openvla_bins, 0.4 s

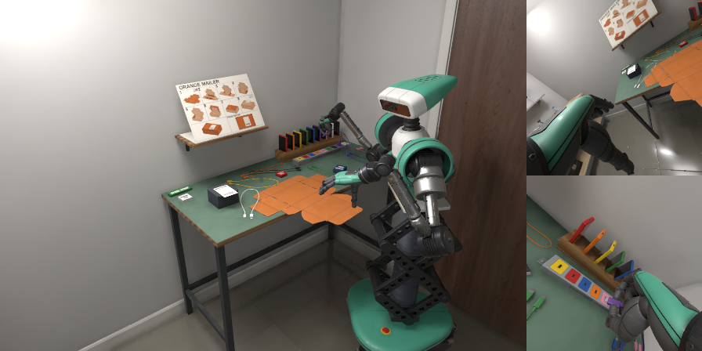R 373 -240 2247, 15 82 55, -55 -39 74, 2, tips 18 35 106, 19 59 108, 7 45 63, -10 43 56, -22 42 51. L 270 77 1336, -19 82 54, 83 43 -37, 96, tips 15 12 123, 21 -106 124, 4 -106 125, -13 -107 122, -28 -104 102. Base. Camera 1763, -4 -91 -42

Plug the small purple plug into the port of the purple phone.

95 104 123 180 142 56 0 128 128 128 128 128 128 128 128 128 128 128 128 128 128 128 128 128 128 128 128 128 255 128 128 128 128 128 128 128 128 128 128 128 128 128 128 128 128 128 128
